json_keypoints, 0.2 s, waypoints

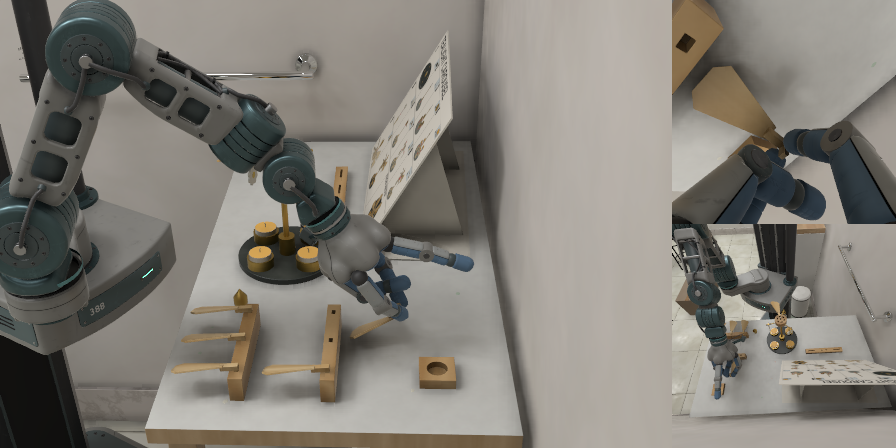R 592 175 73, 48 27 -83, 73 40 55, 69, tips 0 28 121, 13 0 157, 0 117 144, -11 0 158. Base. Camera 1058 -693 803, -47 72 -52, 85 53 -3
{"arm": {"points": [533.9, 143.2, 173.3, 559.2, 157.7, 48.7, 624.6, 193.0, 97.9], "thumb": [0.0, 28.5, 120.8], "index": [12.9, 0.0, 157.5], "middle": [0.0, 116.6, 144.4], "ring": [-11.5, 0.0, 158.2]}, "base": [0.0, 0.0, 0.000]}

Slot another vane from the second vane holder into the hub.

{"arm": {"points": [531.2, 141.4, 169.1, 558.8, 157.2, 45.2, 623.1, 192.2, 96.0], "thumb": [0.0, 28.5, 120.2], "index": [9.8, 0.0, 156.1], "ring": [-9.2, 0.0, 156.9]}, "base": [0.1, 0.0, 0.000]}
